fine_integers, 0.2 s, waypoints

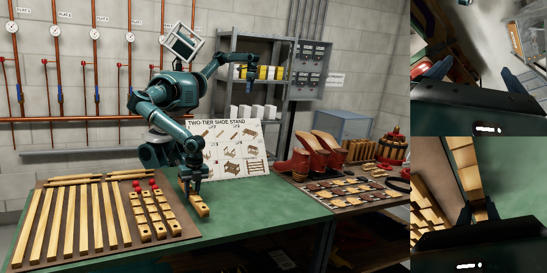R 382 -583 41, 0 0 -100, 74 67 0, 30. L 390 334 363, 0 0 -100, 0 100 0, 110. Base. Camera 738 -1516 578, -31 91 -28, 94 34 7
38191,-58349,4107,-12709,-28685,-22,2961,39003,33434,36323,-27,31410,7,11000,0,0,0

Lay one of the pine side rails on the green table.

38335,-57911,2761,-12711,-28702,-78,0,38998,33437,36321,-28,31407,3,11000,-9,4,3
